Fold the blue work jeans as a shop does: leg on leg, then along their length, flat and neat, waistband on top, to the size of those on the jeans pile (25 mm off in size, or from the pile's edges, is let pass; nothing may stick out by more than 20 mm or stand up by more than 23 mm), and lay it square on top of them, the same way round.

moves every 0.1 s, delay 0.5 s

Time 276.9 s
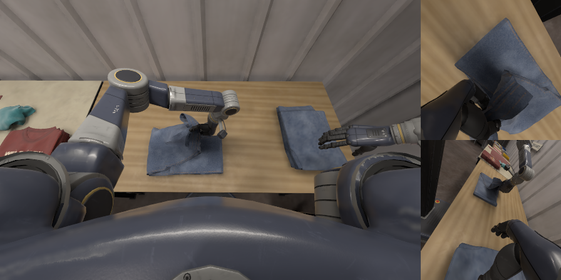C566 R620624292500600500404500527096t515488623i521606624m504607626r488607622l472605602e623549220 L483648323408540501460408501006t516475623i520454624m505454624r488453622l472412609e448575317 E500566

hold
hold
hold
hold
L500499499
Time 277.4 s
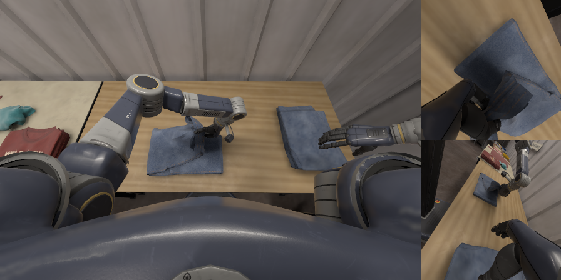C566 R620624292500600500404500527096t515488623i521606624m504607626r488607622l472605602e623549220 L486652323407536501464407500006t516475623i520454624m505454624r488453622l472412609e455578316 E500566

hold
L500499499
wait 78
L500500497
L501500495
L501501492500500501500
L502503490
L503505489500500501500
L503506489500500501500
L503507490500500501500
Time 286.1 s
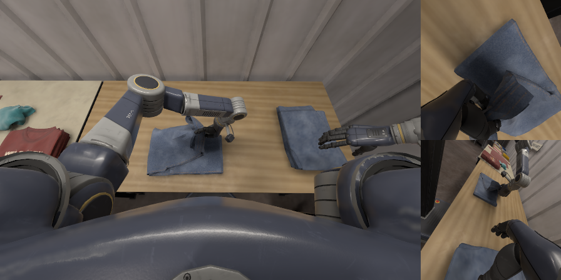C566 R620624292500600500404500527096t515488623i521606624m504607626r488607622l472605602e623549220 L487652322407536501464407500006t516475623i520454624m505454624r488453622l472412609e455578315 E500566

L504507491500500501500
L504508491500500501500
L504509492501500501500
L503509494501500501500
L502508495500500501500
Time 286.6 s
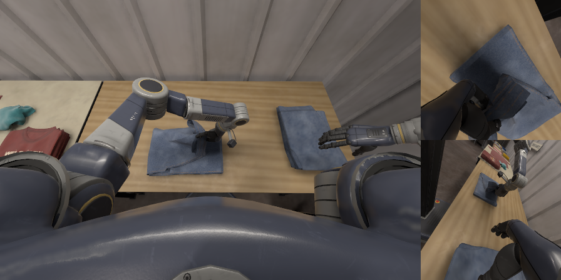C566 R620624292500600500404500527096t515488623i521606624m504607626r488607622l472605602e623549220 L488655317406534501466406501006t516475623i520454624m505454624r488453622l472412609e458581314 E500566

L502506496
L502504497
hold
L500500498
hold
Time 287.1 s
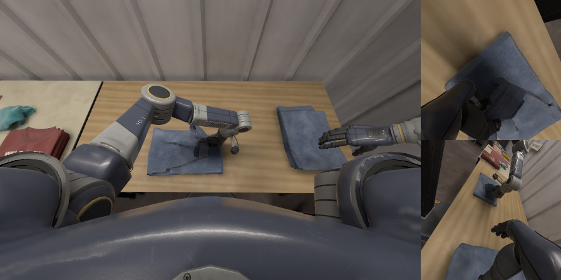C566 R620624292500600500404500527096t515488623i521606624m504607626r488607622l472605602e623549220 L490659314405532501468405500006t516475623i520454624m505454624r488453622l472412609e462584312 E500566

hold
L499499499500500501500
hold
hold
hold
hold
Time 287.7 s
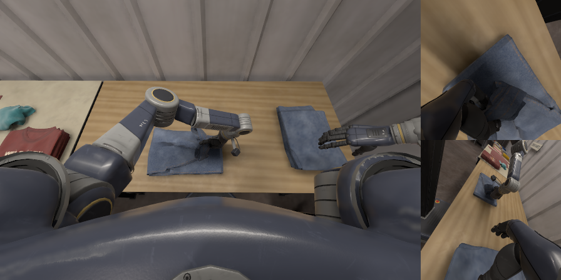C566 R620624292500600500404500527096t515488623i521606624m504607626r488607622l472605602e623549220 L491661313405532501468405500006t516475623i520454624m505454624r488453622l472412609e463585311 E500566

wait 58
L500500501
L500500503
L500499505e505495501
L501499507e506496500
L502500509e507499499
L503501509
L504500509
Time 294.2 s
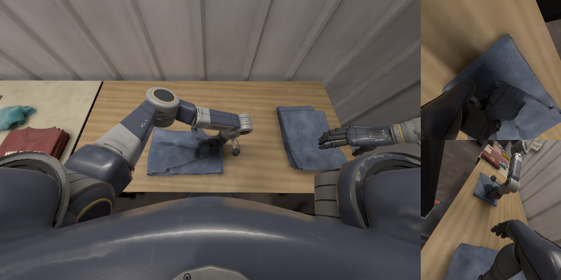C566 R620624292500600500404500527096t515488623i521606624m504607626r488607622l472605602e623549220 L491661313405531501469405501006t516475623i520454624m505454624r488453622l472412609e464585311 E500566

L504500509501500500500
L505501509
L506502507
L506502506
L506501505
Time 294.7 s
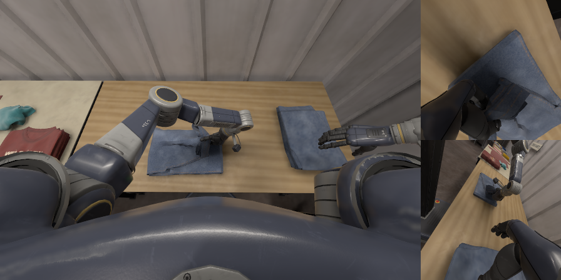C566 R620624292500600500404500527096t515488623i521606624m504607626r488607622l472605602e623549220 L493662319405531501469405501006t516475623i520454624m505454624r488453622l472412609e467584311 E500566

L504501504
L503501502
hold
L500499499
hold
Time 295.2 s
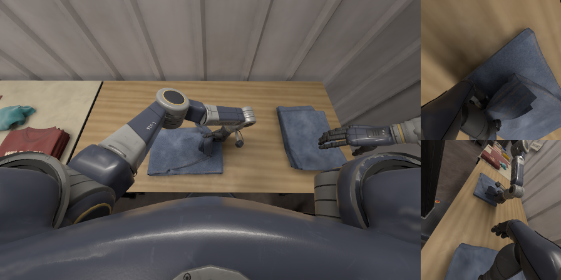C566 R620624292500600500404500527096t515488623i521606624m504607626r488607622l472605602e623549220 L496663323405531501469405500006t516475623i520454624m505454624r488453622l472412609e472585309 E500566

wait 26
Lt500491498i501502499m499498500r499496500
Lt500501500i502484503m499485502r498480502l500501500
Lt499512501i501469502m499466503r498468501l500503500
Lt499515501i500470501m500467501r501471499
Lt499512501i499479498m500480498
Lt500505500i499484497m500492498r502490497l500497499
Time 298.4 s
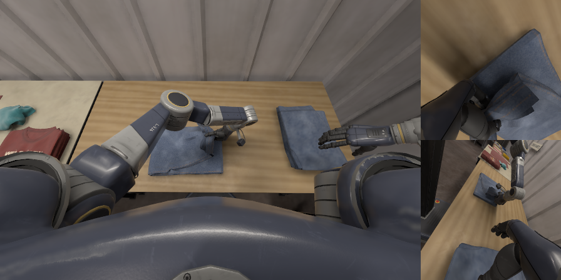C566 R620624292500600500404500527096t515488623i521606624m504607626r488607622l472605602e623549220 L498663324405531501469405500006t516475623i520454624m505454624r488452622l472412609e474585308 E500566

Li500493498m500496498r501497499l499495498
Li501500500r500500499l499495497
Li501504501r500502500l499494497
Ll499495496
Lm501498500l500498497
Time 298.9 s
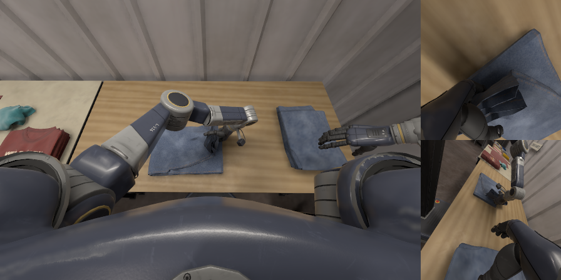C566 R620624292500600500404500527096t515488623i521606624m504607626r488607622l472605602e623549220 L498663324405531501469405500056t515489625i521418625m504419626r487417622l473418611e474585308 E500566

Li500501500l500501500
Lm501498501l500503502
Li499501501m500499501l500504502
Li499501501l501502501
hold
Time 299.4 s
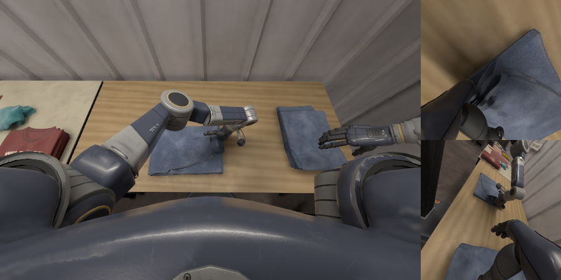C566 R620624292500600500404500527096t515488623i521606624m504607626r488607622l472605602e623549220 L498663324405531501469405500058t515490624i521416625m504417624r488416621l472411607e474585308 E500566

Li500501500l500500501
hold
hold
Ll500501500
Li500500499m499500500
hold
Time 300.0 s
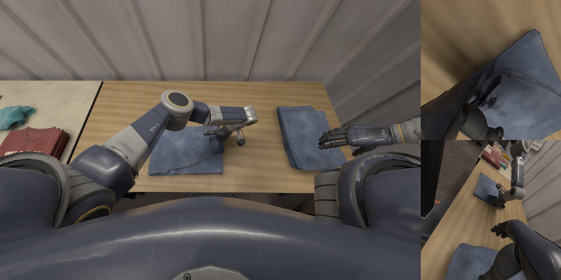C566 R620624292500600500404500527096t515488623i521606624m504607626r488607622l472605602e623549220 L498663324405531501469405500058t515490624i521418626m504416625r488416621l472414609e474585308 E500566

L501499499i501500499
L503499499l501501500
L505499499m500499500
L508499499500500499500i500500501m501499500
L510499499
L511499499500500498500
L512498499l500499500
L512497499500501498500
L512497499500501497500
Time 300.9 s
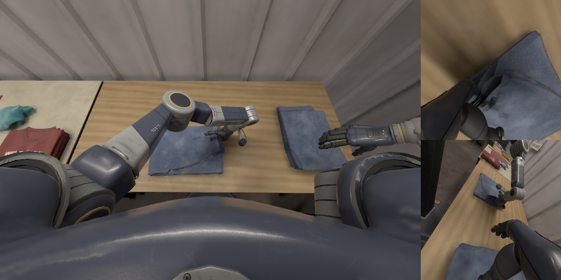C566 R620624292500600500404500527096t515488623i521606624m504607626r488607622l472605602e623549220 L500663324405531501469405500057t515490624i522418625m503417625r488416621l473415609e476585307 E500566

L512498499500500497500
L512497499500500498500
L511497499500500498500
L511496499500500497500m500501500
L511496499500500496500
